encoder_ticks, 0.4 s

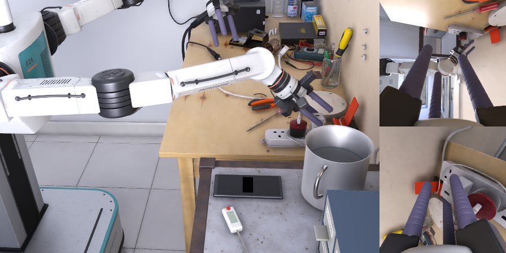R joints 94 7 83 36 57 55 52, 980 -81 92, 74 4 -67, -29 -88 -38, 41. L joints 100 55 96 88 107 73 133, 698 160 231, 26 -75 -61, 87 45 -19, 57. Torso joints 535. Camera 757 -1210 790, -12 83 -55, 99 10 -5
3119,2124,2987,2455,2700,2673,2641,41,3188,2674,3140,3052,3270,2884,3557,57,535

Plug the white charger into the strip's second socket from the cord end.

3091,2103,2991,2411,2715,2656,2619,30,3187,2664,3139,3037,3271,2888,3552,57,533
